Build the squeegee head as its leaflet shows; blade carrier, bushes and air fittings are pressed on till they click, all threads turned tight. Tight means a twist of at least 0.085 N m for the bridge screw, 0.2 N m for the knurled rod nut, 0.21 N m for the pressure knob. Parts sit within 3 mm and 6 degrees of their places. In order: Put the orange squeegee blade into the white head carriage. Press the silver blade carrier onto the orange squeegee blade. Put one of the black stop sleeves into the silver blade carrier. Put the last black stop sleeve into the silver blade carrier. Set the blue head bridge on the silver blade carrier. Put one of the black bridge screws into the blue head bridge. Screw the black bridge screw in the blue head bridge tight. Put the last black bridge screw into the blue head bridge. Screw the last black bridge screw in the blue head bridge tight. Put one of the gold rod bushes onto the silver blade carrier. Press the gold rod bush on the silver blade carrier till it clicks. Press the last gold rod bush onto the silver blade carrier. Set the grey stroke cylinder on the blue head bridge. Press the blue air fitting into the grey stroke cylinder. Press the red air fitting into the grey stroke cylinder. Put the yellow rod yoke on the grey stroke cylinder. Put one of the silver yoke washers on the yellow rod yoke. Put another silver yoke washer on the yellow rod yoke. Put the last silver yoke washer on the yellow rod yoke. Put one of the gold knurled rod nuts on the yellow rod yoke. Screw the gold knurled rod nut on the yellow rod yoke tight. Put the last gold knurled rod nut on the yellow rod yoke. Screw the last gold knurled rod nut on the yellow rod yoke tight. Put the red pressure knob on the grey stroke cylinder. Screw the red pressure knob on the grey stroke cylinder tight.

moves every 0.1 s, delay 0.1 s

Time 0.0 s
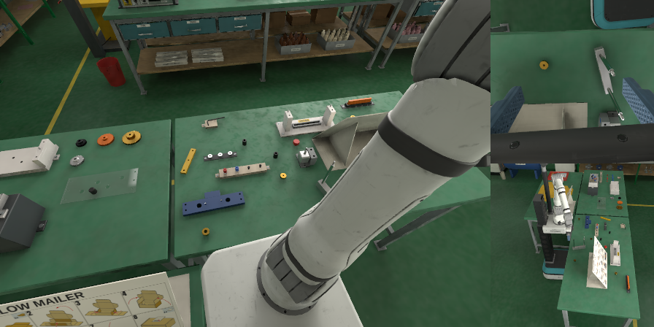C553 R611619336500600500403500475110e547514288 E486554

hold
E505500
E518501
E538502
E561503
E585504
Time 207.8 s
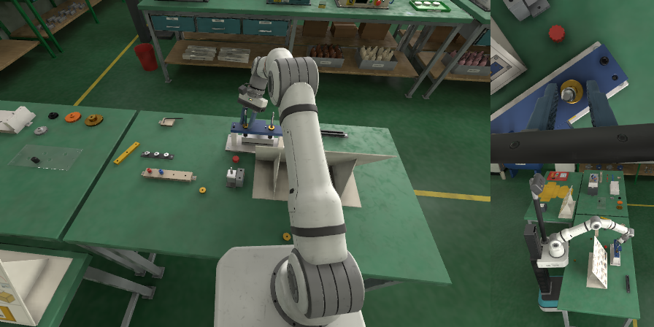C553 R499659420473589463419500559032e527568358 E498553

hold
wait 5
R499499500
R499498500
hold
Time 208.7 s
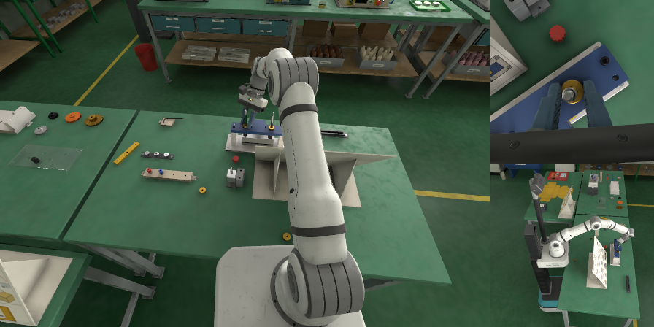C553 R499659420474589463419500559025e527568358 E498553

hold
R499498500500500500536
hold
hold
hold
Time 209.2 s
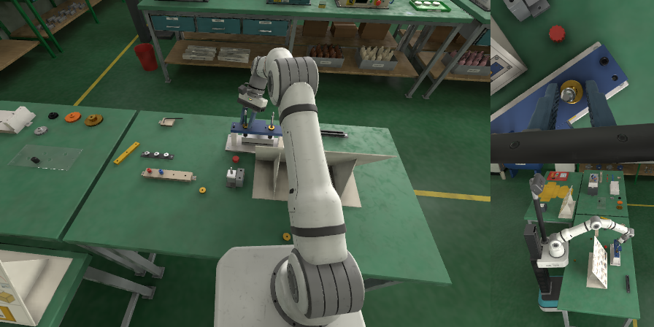C553 R499659420474589463419500559034e527568358 E498553

hold
hold
hold
hold
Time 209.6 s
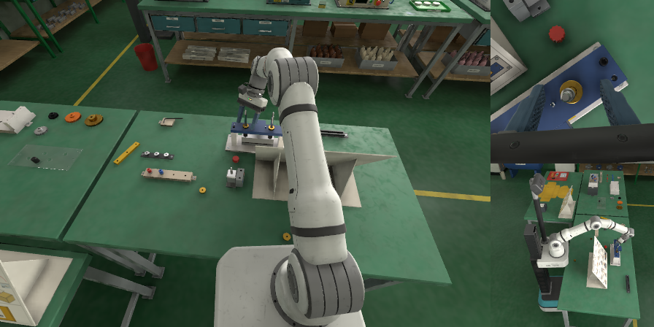C553 R499659420474589463419500559061e527568358 E498553

R501499500
R501498501
R502494502
R503488504
R506480508
R509471512
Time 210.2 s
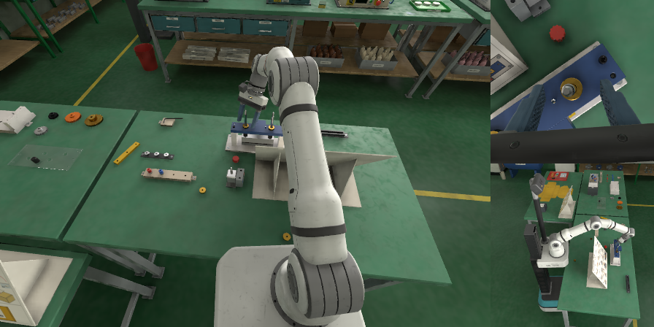C553 R500657421474589463419500558061e528567358 E498553

R511465514
R510463513
R504467507501503499500
R494474498503507498500
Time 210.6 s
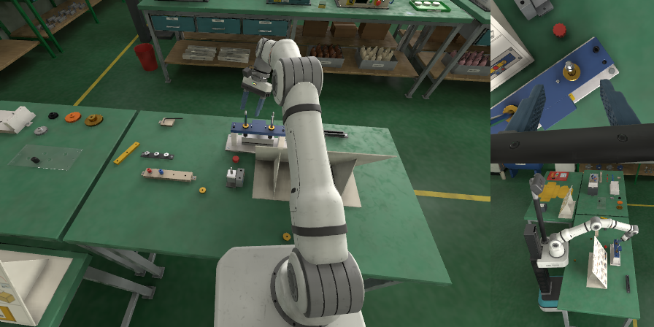C553 R504644426474589463419500559061e530568358 E498553

R482482486504513496500
R470490473506518495500
R462497463507522493500
R460501457507524492500
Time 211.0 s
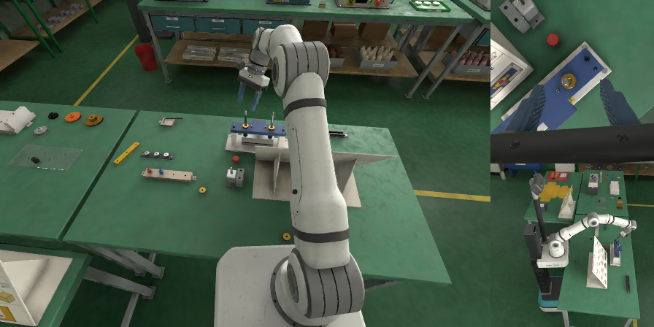C553 R498636422473592472430500571061e527554350 E498553

R466508455506525491500
R476516455505525491500
R488525454504525490500
R498532452503525490500
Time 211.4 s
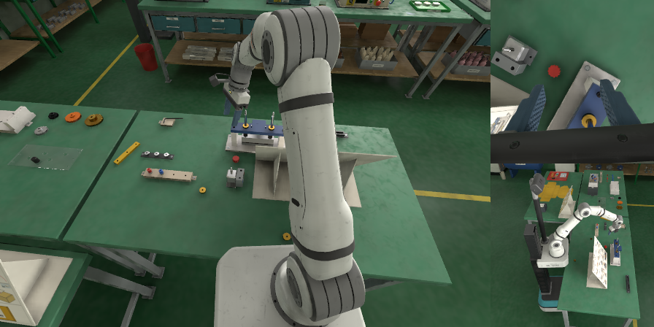C553 R484639404477597490458500591061e521537332 E498553

R504537451502525490500
R507539450502525490500
R507536454501523490500
R506530461500519491500
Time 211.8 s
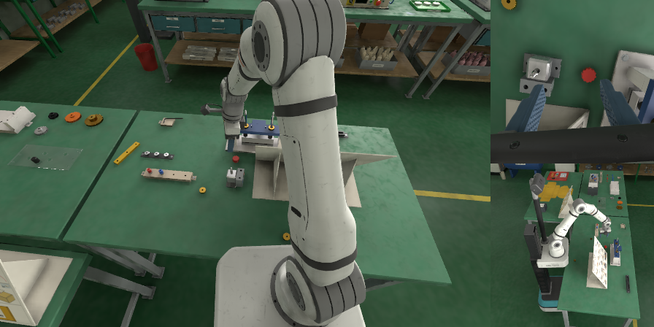C553 R485654385489599499491500600061e517531323 E498553

R505522472499514494500
R503514483499509496500
R502506491500505498500
R500502497
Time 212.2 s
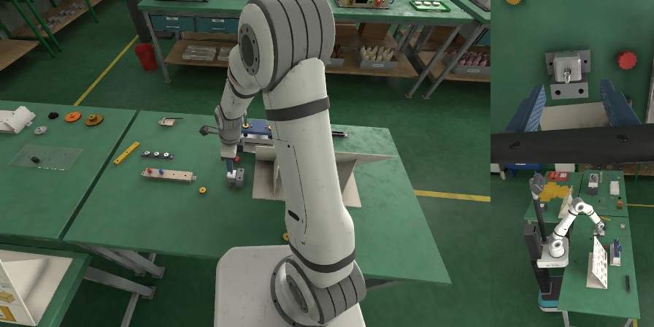C553 R487663372499600501513500599061e513531321 E498553

hold
hold
hold
R500503500
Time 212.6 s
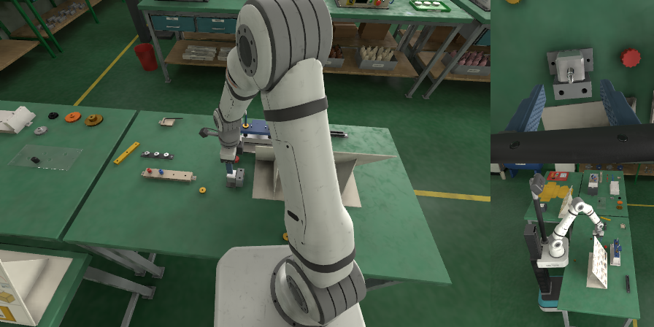C553 R487664371500600501514499599061e513531321 E498553

R499508499
R498518499499499500500
R498525499
R499529500
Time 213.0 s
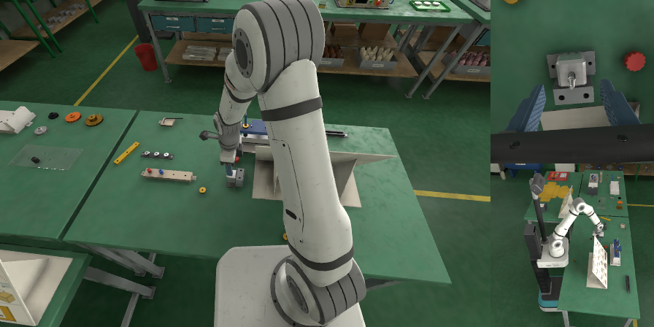C553 R487669371500600500513500599061e512532323 E498553

R499528500
R500526500
R500523500
R500516500
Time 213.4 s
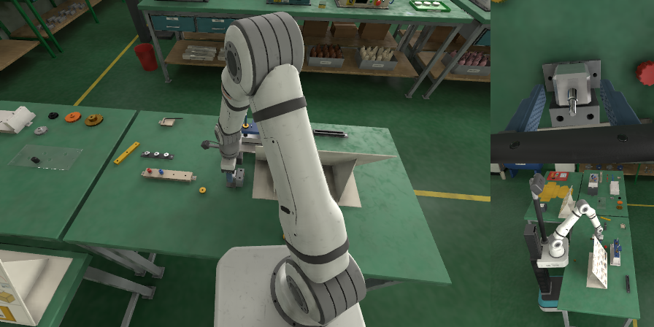C553 R487680371500600500513500599061e508539330 E498553

R500509500
R500503500
hold
hold
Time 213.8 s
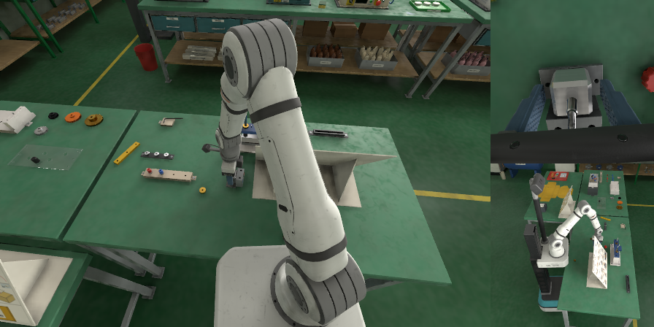C553 R487684371500600500513500599061e507542333 E498553

hold
R500500500500500500460
R500500500500500500460
R500500500500500500460
R500500500500500500460
R500500500500500500460
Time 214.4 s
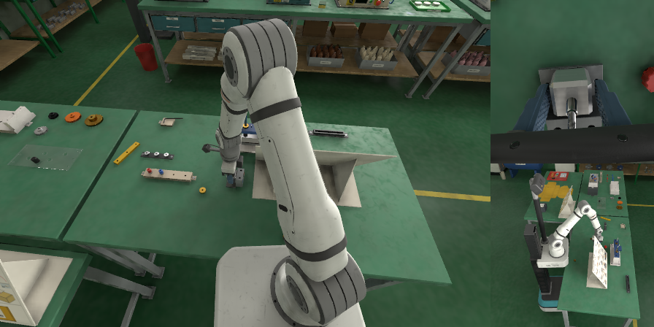C553 R487684371500600500513500599045e507542333 E498553

R500500500500500500490
R500499500500500500490
R500498500500500500490
R500493500
R500486500500499500500
R500476503500496500500
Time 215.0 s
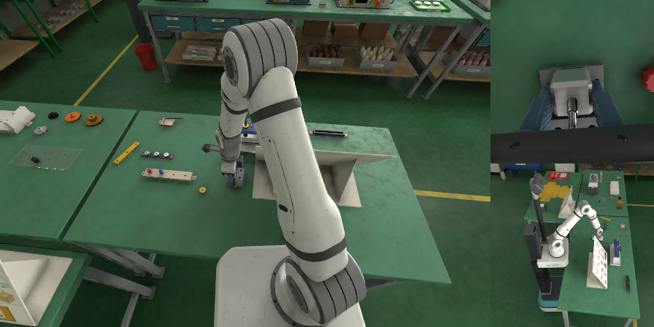C553 R487683371500600500513500599040e507542333 E498553

R500466508500492500500
R501457515500486500500
R501451522500479500500
R501448528500473500500
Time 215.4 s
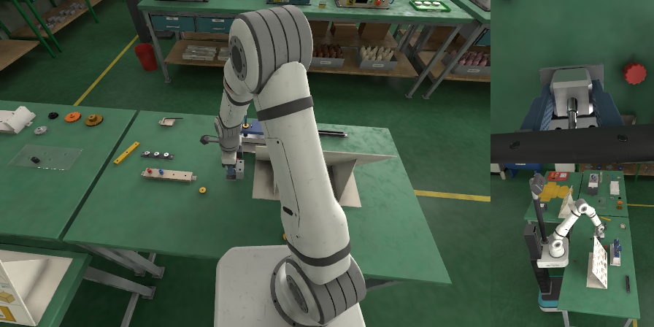C553 R487671374499600500503500600040e511535327 E498553

R501446531500471500500
R501445532500470500500
R501444532501469499500
R502445532501469499500
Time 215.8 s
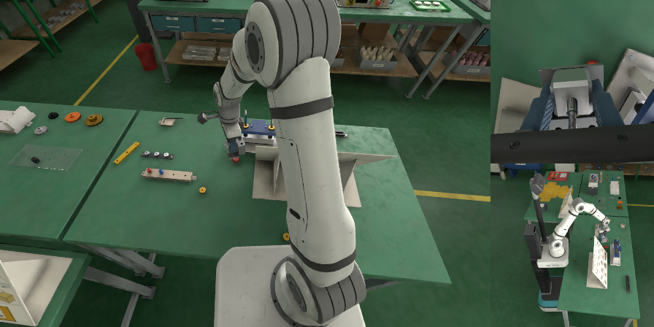C553 R487650386499600500464500593040e516530322 E498553

R502447532500469500500
R508454532500469500500
R517465532500469500500
R528481532500469500500
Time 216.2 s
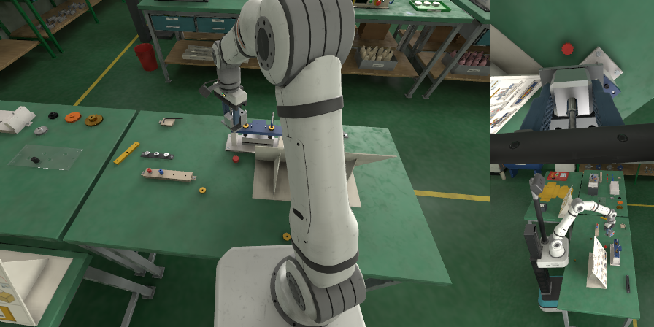C553 R488629399499600500428500569040e519529321 E498553

R539496532500469500500
R545508531501471500500
R545514528501473499500
R537519522501478499500
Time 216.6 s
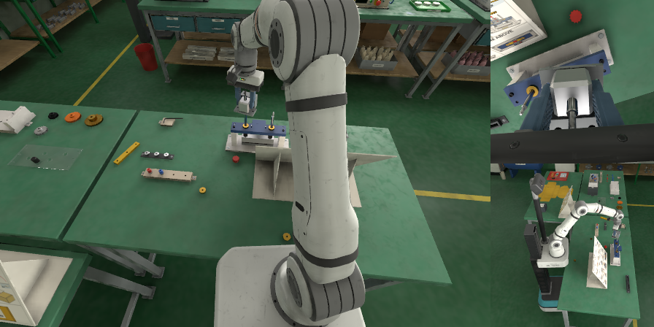C553 R502626412499600500406499534040e524533328 E498553

R525523515500485499500
R514526508500492500500
R505527503
R501527500501499500500
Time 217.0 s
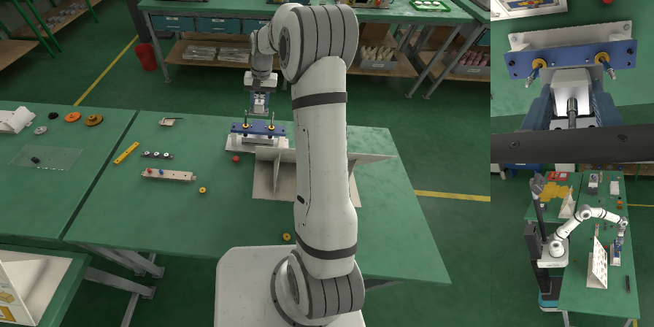C553 R513635419500600500401500511040e528538335 E498553

R500526499
R500524499
R500520499500500500500
R500514500
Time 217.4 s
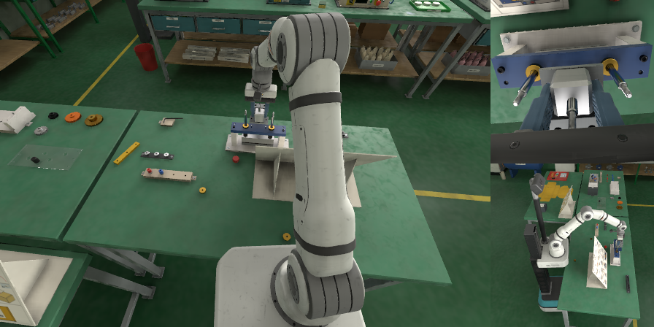C553 R513646419500600500401500510040e528542339 E498553

R500507500
R500502500
hold
hold
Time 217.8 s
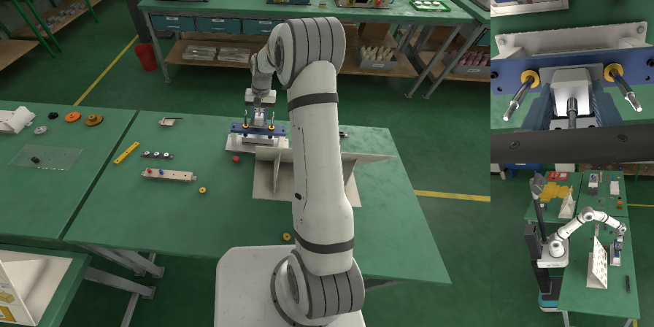C553 R513650419500600500401500510040e527544341 E498553

hold
R500500499
R500501498
R500505498
R500507498
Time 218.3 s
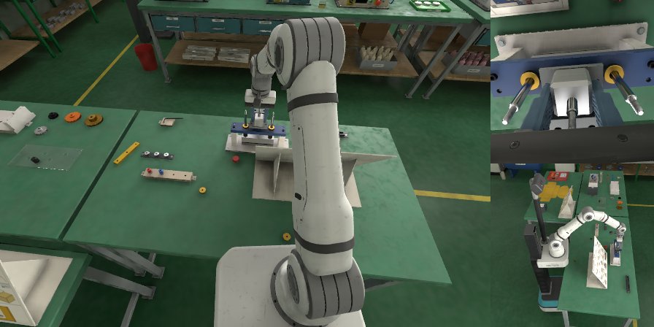C553 R513651419500600500401500510040e527544341 E498553

R500507499
R500506499
R500503500
hold
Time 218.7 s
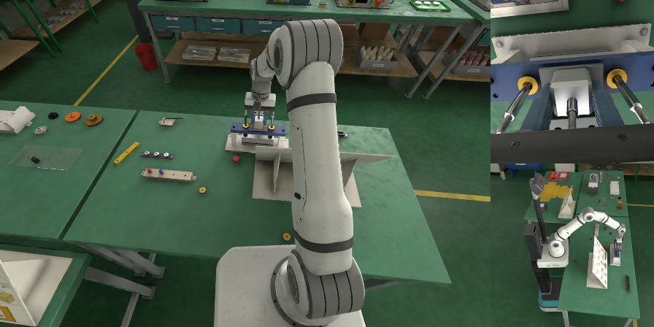C553 R513654419500600500401500510040e527545342 E498553

hold
R500500499500500500510
hold
hold
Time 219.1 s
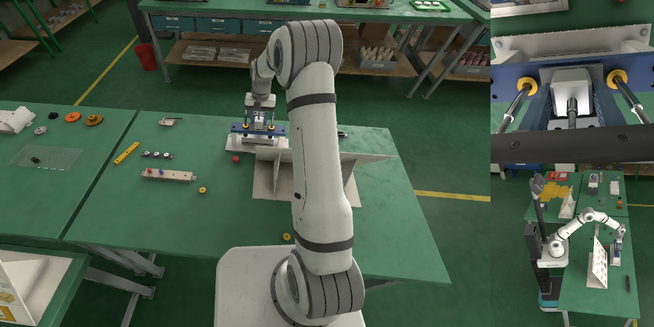C553 R513655419499600500401499510048e527545342 E498553

hold
R500499500
R500498500
R500494500
R500488500
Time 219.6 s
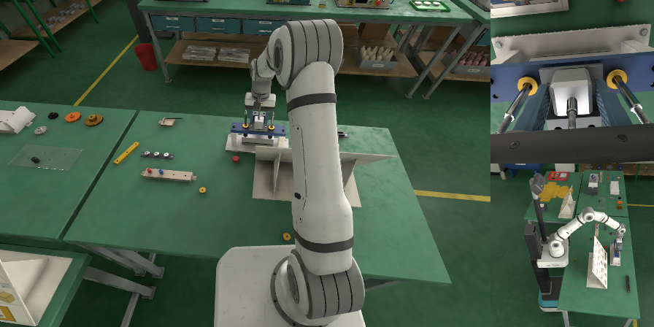C553 R513654419500600500401500510050e527545342 E498553

R500479500
R500470500
R500464500
R499461499
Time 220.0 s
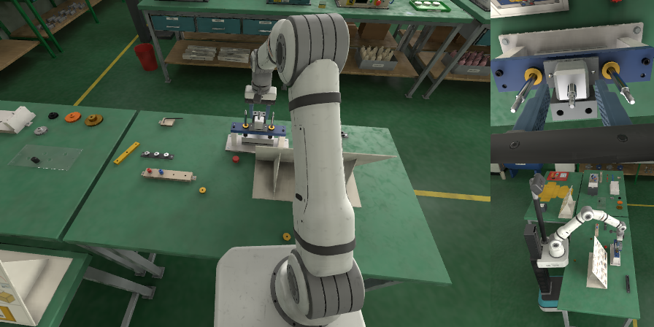C553 R513645419499600500401499510050e528542339 E498553

R494466497
R486476494
R474490489500499500500
R461503484
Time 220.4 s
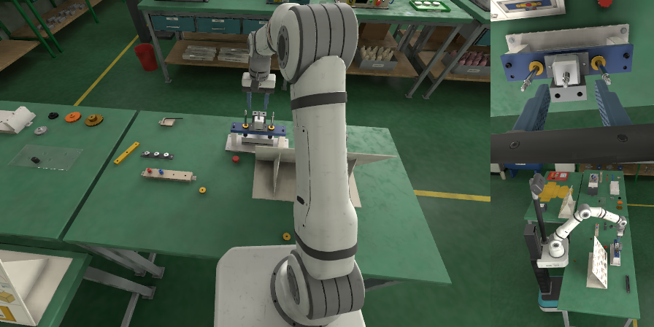C553 R510633417499600500400499510050e527537334 E498553

R452512480
R447518477500499500500
R445520477
R444521476
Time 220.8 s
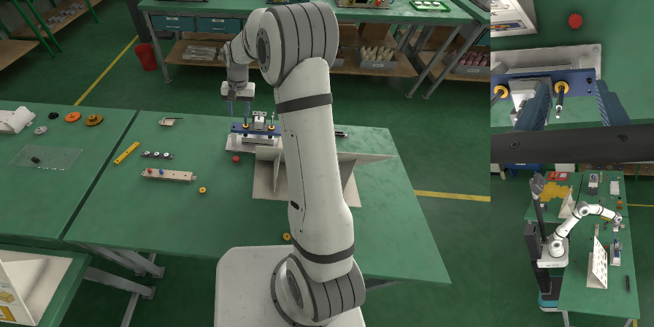C553 R491638409500600500400500508050e519536331 E498553

R444521477
R444521477500499500500
R444520477
R444520477500499501500
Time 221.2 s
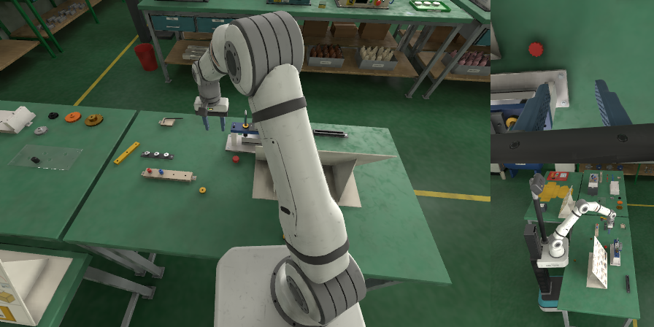C553 R468647399500600500400500508050e508539330 E498553

R444520477500499501500
R445521476
R444521476500499501500
R444520477500499501500
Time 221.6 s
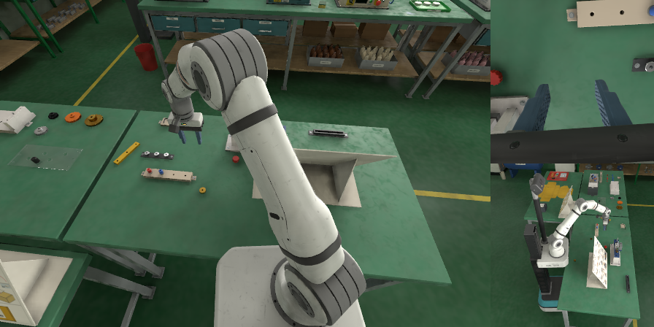C553 R446655389500600500400500507050e495544328 E498553

R445520477
R446520477500499500500
R451519479
R458515483
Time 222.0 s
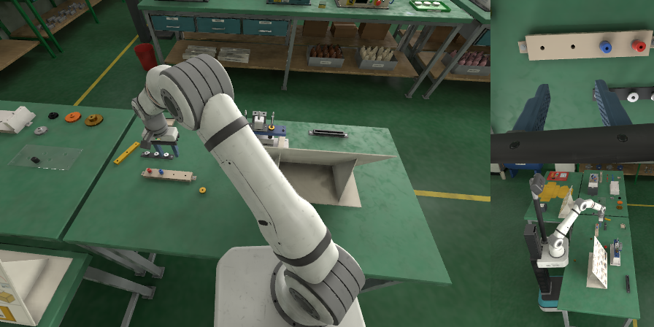C553 R424663380500600500400500505050e482552326 E498553

R470511488500499501500
R482506492
R492503496
hold
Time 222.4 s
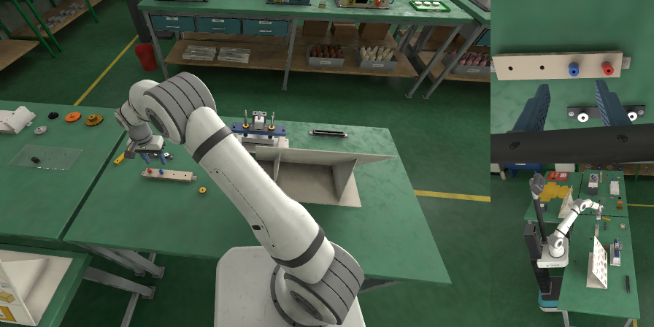C553 R413667375500600500400500504050e474559324 E498553

hold
hold
R501504500500500500482
R501510500
R500521500
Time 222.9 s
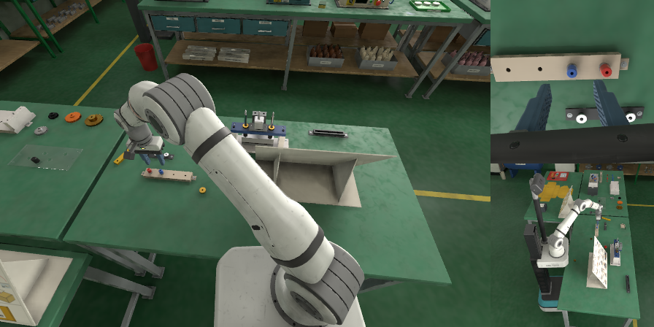C553 R413668375500600500400500504042e474560324 E498553

R500529500
R500531500
R500527500
R500519500
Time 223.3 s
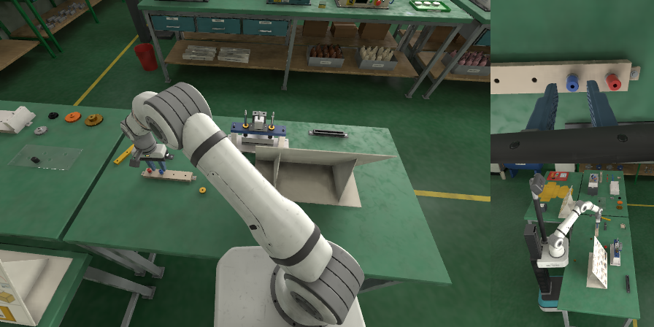C553 R413679375500600500400500504032e472565326 E498553

R500511500
R500504500
R500501500
hold
